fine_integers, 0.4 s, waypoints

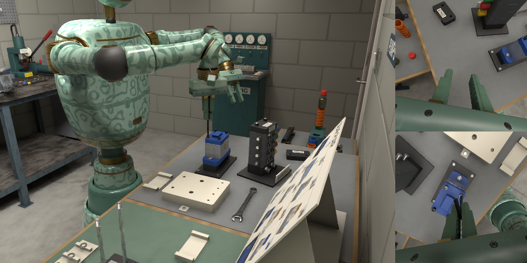R 517 -112 192, 1 1 -100, -72 -69 -1, 5. L 516 173 176, 48 -32 -82, -54 -84 0, 30. Base. Camera 908 -1000 506, -41 84 -35, 90 43 0
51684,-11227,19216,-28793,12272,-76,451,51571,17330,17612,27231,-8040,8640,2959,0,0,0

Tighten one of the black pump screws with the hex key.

51603,-11308,19158,-19908,24230,-61,0,51590,17344,17603,27230,-8038,8634,2959,-14,-5,6
